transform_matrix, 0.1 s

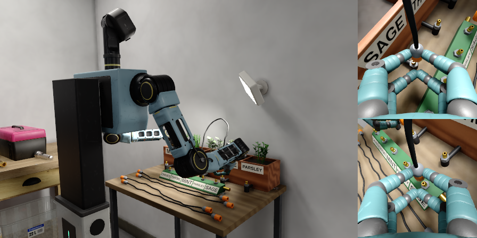R 490 -186 907, 29 70 -65, 72 -60 -34, 11, tips 19 -13 129, 19 14 131, -19 5 128, -19 -5 128. L 564 0 903, 36 -63 -68, -87 -50 0, 11, tips 18 13 130, 19 -15 131, -19 -5 128, -19 5 128. Base. Camera -537 -909 1305, 72 68 -11, 68 -73 -2
right matrix: 0.628 0.724 0.285 0.490 0.374 -0.603 0.705 -0.186 0.682 -0.336 -0.650 0.907; gripper: 0.011; thumb: 0.019 -0.013 0.129; index: 0.019 0.014 0.131; middle: -0.019 0.005 0.128; ring: -0.019 -0.005 0.128
left matrix: 0.339 -0.867 0.365 0.564 -0.593 -0.498 -0.633 0.000 0.730 -0.001 -0.683 0.903; gripper: 0.011; thumb: 0.018 0.013 0.130; index: 0.019 -0.015 0.131; middle: -0.019 -0.005 0.128; ring: -0.019 0.005 0.128
base: 0.000 0.000 0.000

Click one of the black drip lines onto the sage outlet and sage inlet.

right matrix: 0.627 0.720 0.297 0.492 0.358 -0.605 0.711 -0.179 0.692 -0.340 -0.637 0.906; gripper: 0.000; thumb: 0.019 0.012 0.116; index: 0.019 -0.028 0.099; middle: -0.019 -0.026 0.104; ring: -0.019 0.026 0.104
left matrix: 0.339 -0.865 0.369 0.565 -0.583 -0.501 -0.640 -0.011 0.738 0.002 -0.674 0.899; gripper: 0.000; thumb: 0.019 -0.015 0.114; index: 0.019 0.026 0.102; middle: -0.019 0.026 0.104; ring: -0.019 -0.026 0.104
